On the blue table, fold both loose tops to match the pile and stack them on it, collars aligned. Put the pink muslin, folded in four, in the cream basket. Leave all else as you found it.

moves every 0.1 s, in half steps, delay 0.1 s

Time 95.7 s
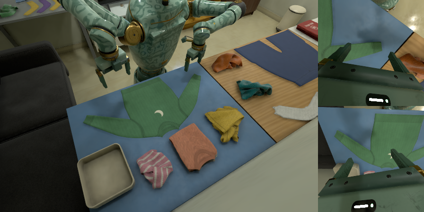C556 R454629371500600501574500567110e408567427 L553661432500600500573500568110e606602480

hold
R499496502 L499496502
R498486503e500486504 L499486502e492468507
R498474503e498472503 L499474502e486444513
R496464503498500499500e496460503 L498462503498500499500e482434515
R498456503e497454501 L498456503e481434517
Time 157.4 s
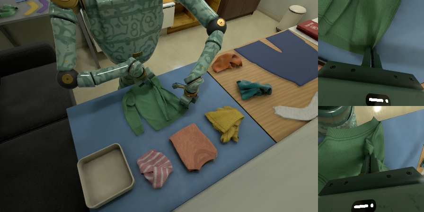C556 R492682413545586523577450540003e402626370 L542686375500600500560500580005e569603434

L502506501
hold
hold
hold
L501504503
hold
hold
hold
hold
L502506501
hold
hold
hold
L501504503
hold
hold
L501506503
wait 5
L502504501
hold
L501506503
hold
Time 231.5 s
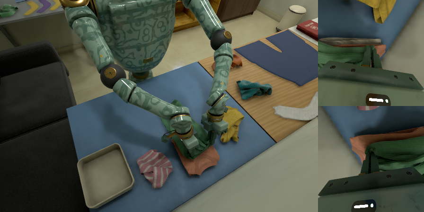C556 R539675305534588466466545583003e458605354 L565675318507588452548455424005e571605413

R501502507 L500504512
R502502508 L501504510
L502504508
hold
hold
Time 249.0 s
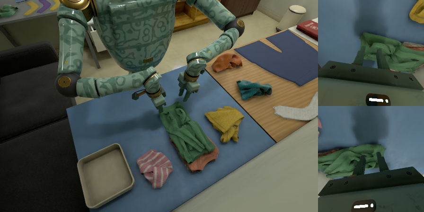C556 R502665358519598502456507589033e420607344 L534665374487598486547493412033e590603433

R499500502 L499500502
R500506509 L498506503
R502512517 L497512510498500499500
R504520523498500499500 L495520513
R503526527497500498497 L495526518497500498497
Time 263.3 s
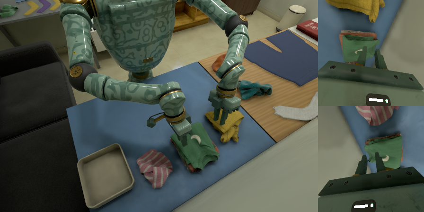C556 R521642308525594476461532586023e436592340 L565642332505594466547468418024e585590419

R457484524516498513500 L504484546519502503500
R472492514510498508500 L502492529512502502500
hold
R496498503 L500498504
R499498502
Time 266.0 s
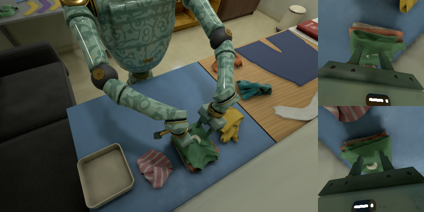C556 R528665315526596504457508590048e452602349 L552665326481596480548492413049e568601408

L500500500
R497498501
hold
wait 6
R500500500 L499502502
R502502501 L498504499
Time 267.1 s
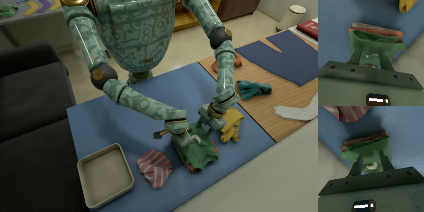C556 R528665315526596504457508590048e452602349 L552665326481596480548492413049e568601408

R502504501 L498504499
R501504503 L498504499
R499504502 L499504502
R500504500 L497504501
L498504499
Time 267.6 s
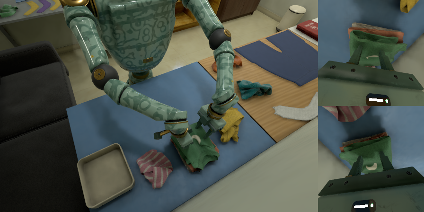C556 R528667315526596504457508590048e452602349 L552667326481596480548492413049e567601408

R502502501 L498506499
R502504501 L498506499
R502504501 L498504499
R502504501 L498504499
R501504503
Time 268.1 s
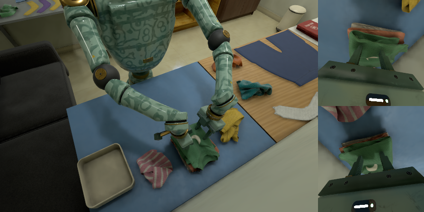C556 R529668315526596504457508590048e453602350 L551668326481596481548492413049e565602407

R501504503 L498504499
R500504500 L498504499
R500504500 L500504500
L500502500
R502502501
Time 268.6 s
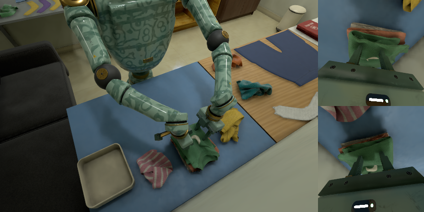C556 R529669315526596504457508590048e454603350 L551670326481596481548492413049e564602407

R502504501 L497502501
R502504501
L500502500
R499502502 L500502500
R499502502 L498502499
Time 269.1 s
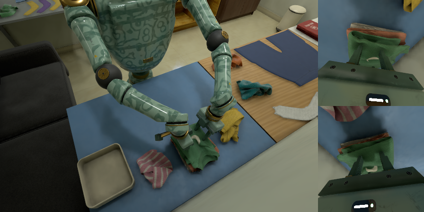C556 R530670315526596504457508590049e455603351 L551670325481596481548492413049e564602407

R500502500 L498502499
L498502499
R502500501
hold
L499500502
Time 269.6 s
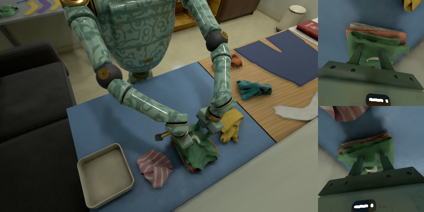C556 R530670315526596504457508590048e455603351 L551671325481596481548492413048e563602406

hold
hold
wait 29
L500502500
R499504502 L500504500
R499506502 L499506502
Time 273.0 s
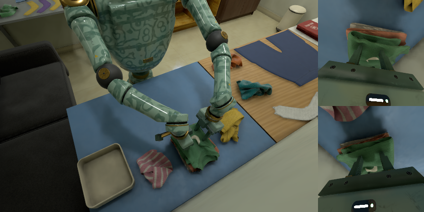C556 R530671316526596504457508590048e455603351 L551671325481596481548492413048e563602406

R500508500 L499506502
R500506500 L500508500
R500506500 L500508500
R498508499 L498510499
R500508500 L500510500
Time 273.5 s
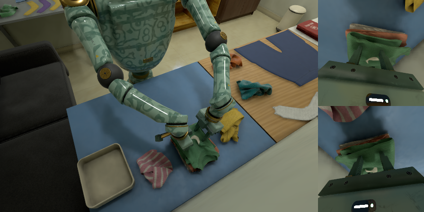C556 R530672316526596504457508590048e456603352 L551672325481596481548492413048e562603406

R500508500 L500510500
L500510500
R500500500 L500500500
hold
hold
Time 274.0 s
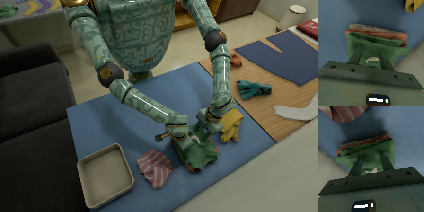C556 R530673316526596504457508590048e456603352 L551672325481596481548492413048e563603406

hold
hold
hold
R498500499 L500502500
R497492498 L499494502
R494482499 L500484504
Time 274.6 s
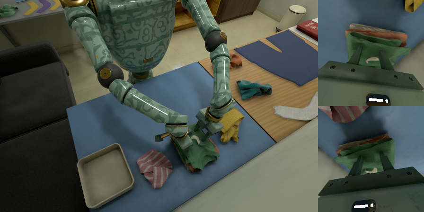C556 R529672316526596504457508590048e456603352 L551671325481596481548492413048e563603406

R491460500499500502500 L501464507501500498500
R486440501498500503500 L503446511502500497500
R481430501498498503500 L508434514503502495500
R480430503498500503500 L511432517503500495500
R480440507500504504500 L512438520504490497500
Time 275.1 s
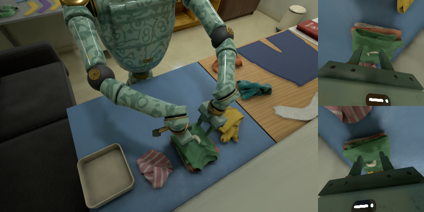C556 R526658316524597502456508590048e448600346 L552658328485597482548491412049e571598409

R481450510500510504497 L516450525505480498497
R482460513503514504500 L521456528507472499500
R482464515505516503497 L526458531506466501500
R482468515505516503500 L532460534506464501500
R481470517504518505500 L534464537508464502497
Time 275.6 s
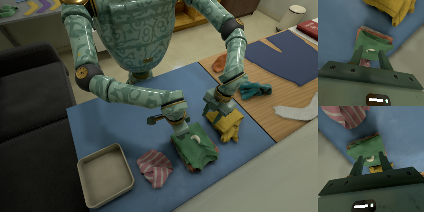C556 R521647319521598502468505595044e441595342 L558646335490598483569495428046e581592415

R479474518504518505500 L538468539508466502500
R480476519503516502496 L537472541506466501500
R480478519503516502500 L536476538506464501500
R482478520505518503500 L534478537506464501500
R483482518505518503500 L531482535508464502500
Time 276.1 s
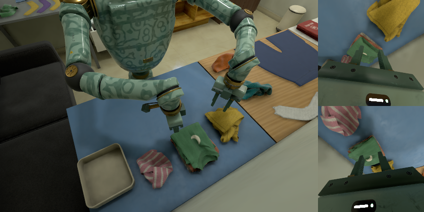C556 R516640323519598502484501599040e435592340 L568638345493599485589499454043e590587423

R485484519503518502500 L530484533507464499497
R486484522502516501500 L526488531507464499500
R489484524500516500500 L523488529506466501500
R492484527500518500500 L524490531506466501500
R495484529500518500500 L524492531507466499500
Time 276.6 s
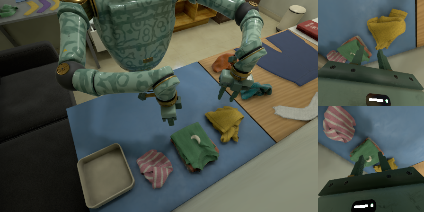C556 R512636329518598500500500600040e431589338 L575635354497599489599501485040e595582429

R497486530500518500500 L523490529507464499500
R499488531502518501500 L523490529506464501500
R501488535502518501500 L523492529506464501500
R505488537500516500500 L521492528506464501500
R506490538500516500500 L519494527507464499500
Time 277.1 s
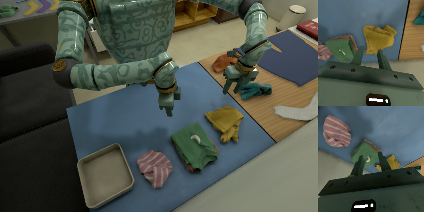C556 R513633338518598497516500599040e431586337 L581633361499600494598502518040e598578434

R506494538500518500500 L519494524507466499500
R506494535500516500500 L518496521506468501500
R505496532500514500500 L514498519504472500500
R505496523500510500500 L510498515504482500500
R503498515 L506498510503490499500
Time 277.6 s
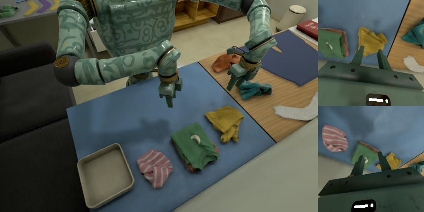C556 R514632346517598494530501595040e433584337 L585632366500600499590500544040e600575437

R499500506502502501500 L503500504500494500500
R499500502 L499500502500498500500
hold
hold
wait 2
L498506499500502500500
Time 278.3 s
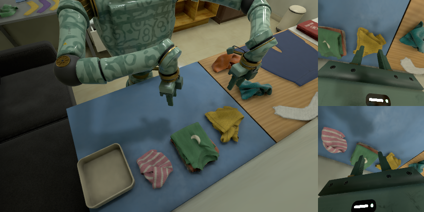C556 R514632347517598495531500595040e434583337 L586632367500600500589500546040e600575437

L498516499500504500500
L496530500500506500500
L494542499500510500497
L492554498500512500500
L490562497500514500497
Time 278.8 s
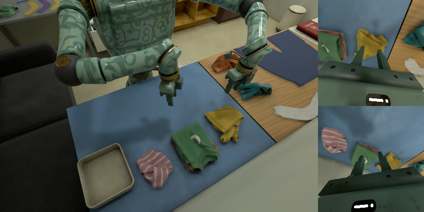C556 R514632347516598495531500595040e434583337 L584641367500600500592500539037e599580436

L489566496500516500500
L490566497498516499500
L490564497498514499500
L490564497499514502497
L492558498499514502500
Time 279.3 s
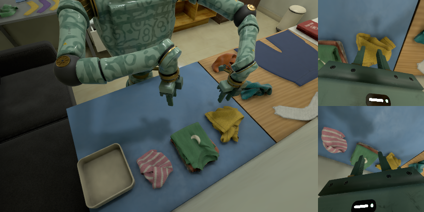C556 R514632347516598495531500595040e434583337 L582659365500600500597500526031e596590434

L492550498498512499500
L494534499498508499500
L497522501500504500500
L500508500500502500500
hold
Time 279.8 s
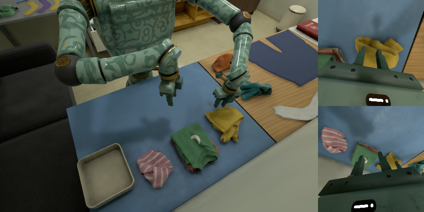C556 R514632347516598495531500595040e434583337 L581668365500600500598500519031e594595433

hold
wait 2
L496500503500494500500
L494500503500486500500
L494502503500476500500
L493504505500470500497
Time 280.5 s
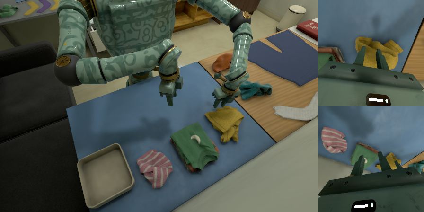C556 R514632347516598495531500595040e434583337 L580668365500600500596500529031e594595433

L493506505500468500500
L494508506500468500500
L495508504500468500500e501496498
L494510503500468500500
L494512503500466500500
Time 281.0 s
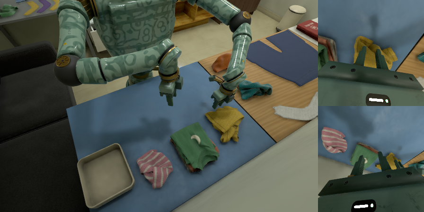C556 R514632347516598495531500595040e434583337 L579670366500600500583500556028e594595433

L496514503500468500500
L497516501500468500500
L497518501500468500500
L499522502500474500500
L499524502500484500500
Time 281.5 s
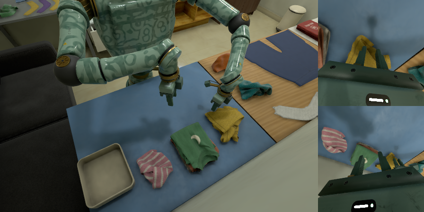C556 R514632347517598495531500595040e434583337 L578675367500600500564500577028e593597433

L500532500
L500538500500498500500
L498534499
L500526500
L500514500
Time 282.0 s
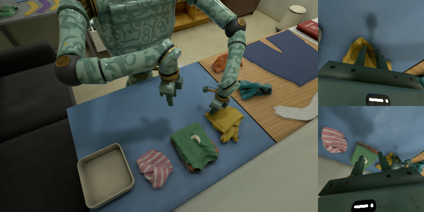C556 R514632347516598495531500595040e434583337 L578684367500600500561500579028e590602432

hold
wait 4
L500502500
L500504500
L499506502
L499506502
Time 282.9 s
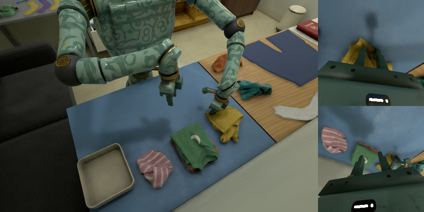C556 R514632347516598495531500595040e434583337 L578685366500600500561500579028e590602432

hold
hold
L499504502
L499504502500500500493
L499504502
hold
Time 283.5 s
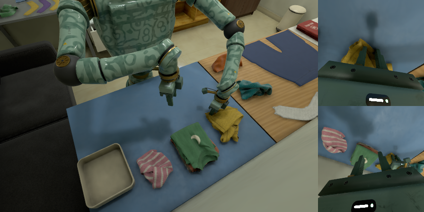C556 R514632347517598495531500595040e434583337 L578686366500600500561500579021e590603432

L501506503
L501506503500500500497
hold
hold
L501504503503500499500
L501506503503500499494
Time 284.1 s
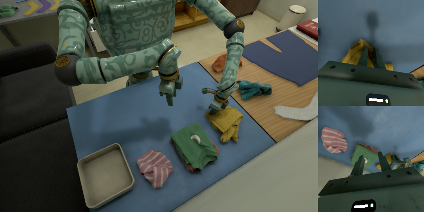C556 R514632347517598495531500595040e434583337 L578686366500600499562501579018e590603432

hold
hold
hold
L501506503501500498497
L501506503501500498497
hold
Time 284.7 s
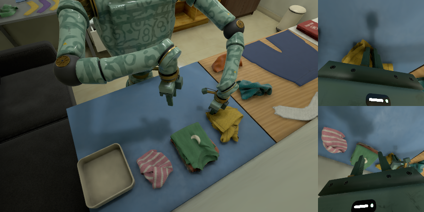C556 R514632347517598495531500595040e434583337 L578686366500600499562500579009e589603432

hold
L502504505502498501495
hold
L503506504
hold
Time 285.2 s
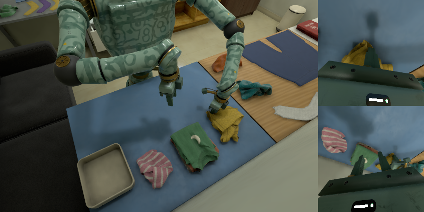C556 R514632347517598495531500595040e434583337 L578686366500600499561501579000e590603432

hold
hold
hold
hold
hold
hold
hold
hold
hold
hold
hold
hold
hold
L501506503
hold
hold
hold
hold
hold
L501504503
hold
L501506503
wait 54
L501490503
L503478504503502499507
L502466501503506499500
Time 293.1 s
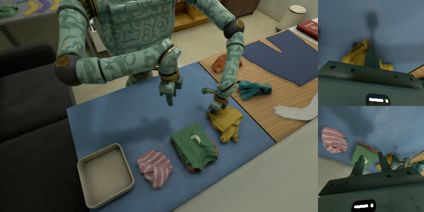C556 R514632347516598495530500595040e434583337 L578684367500600500561500579000e590602432

L499456502501510498510
L501454503500518500500
L501456503500526500511
L499462502500530500500
L497462501500530500510
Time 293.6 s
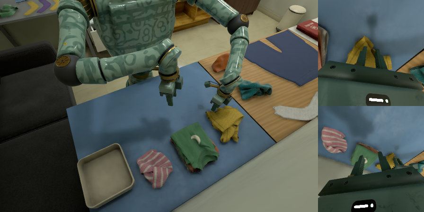C556 R514632347516598495530500595040e434583337 L578674367501600500573499568025e593596433

L496468503500530500500
L496472503500530500506
L497478501500524500500
L499486502500518500500
L499494502
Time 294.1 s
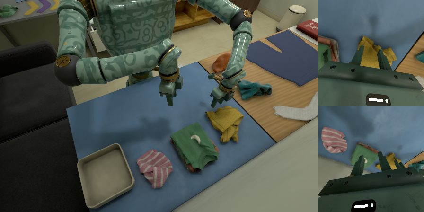C556 R514632347516598495531500595040e434583337 L577666367501600500588500548041e595594434

hold
hold
hold
L501504503502506501497
L500510504502514505493
L500518504501522507500
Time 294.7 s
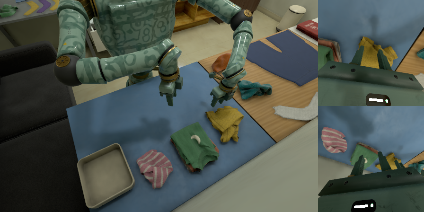C556 R514632347517598495531500595040e434583337 L578667367500600501590500543034e595594434

L502524505501526510495
L500528504500528512500
L500532504500528512497
L498532503501526510500
L499534502500522509500
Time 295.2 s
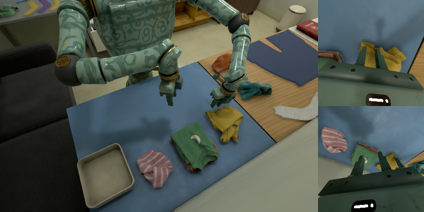C556 R514632347516598495531500595040e434583337 L578674369490599503598509520026e593599435

L500538500500512504500
L500540500
L498534499
L500526500
hold
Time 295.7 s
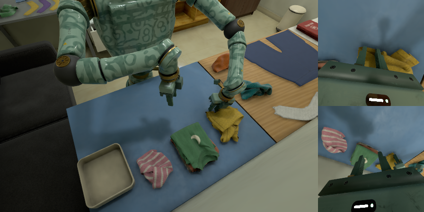C556 R514632347516598495531500595040e434583337 L578684368487599505598512513026e590604433

L499504502
hold
hold
hold
L500500500
L499504502
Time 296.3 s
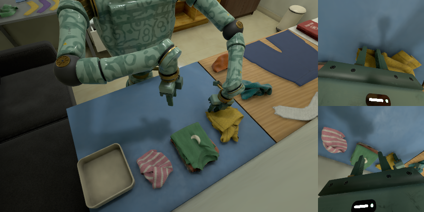C556 R514632347516598495531500595040e434583337 L578685369488599504598512513026e589605433

L497506501
L497506501
L497508501500500500497
L499506502500500500509
hold
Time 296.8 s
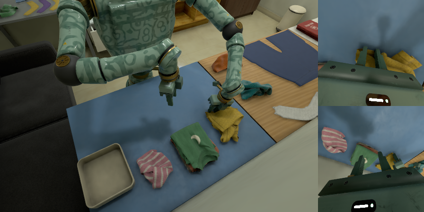C556 R514632347517598495530500595040e434583337 L577686369488599504599511513025e589605433

L499506502501500503493
hold
L497506501500500500492
L495504502500500500500
L495504502499500502497
